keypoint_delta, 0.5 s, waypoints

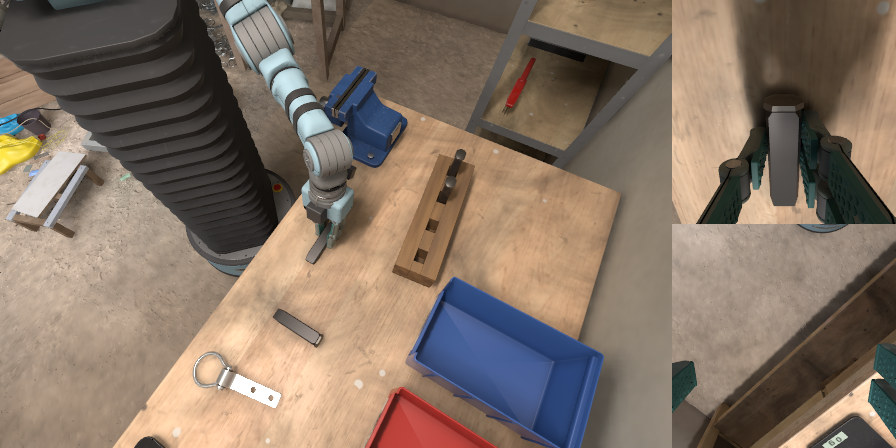R -566 416 111, 0 100 0, 97 0 23, 120. L -49 641 289, -8 99 -13, 85 0 -52, 24. Camera 662, -4 90 43, 100 5 0

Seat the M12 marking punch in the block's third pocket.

R500500500 L497417495589477517621495530
